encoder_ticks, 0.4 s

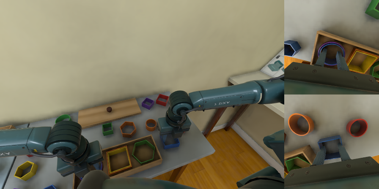R joints 78 61 -101 129 -109 76 -101, 326 -221 22, 1 1 -100, -14 -99 -1, 40. L joints 82 34 -105 127 -107 79 -79, 305 91 31, 0 -1 -100, 9 -100 1, 32. Torso joints 387. Base. Camera 108 -27 503, 71 -24 -66, -32 -95 0
2933,2745,897,3520,809,2918,897,40,2985,2434,858,3493,835,2943,1145,32,387,0,0,2048

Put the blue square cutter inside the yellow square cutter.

2955,2754,914,3537,839,2941,896,44,3011,2441,883,3511,874,2963,1145,32,387,0,0,2048
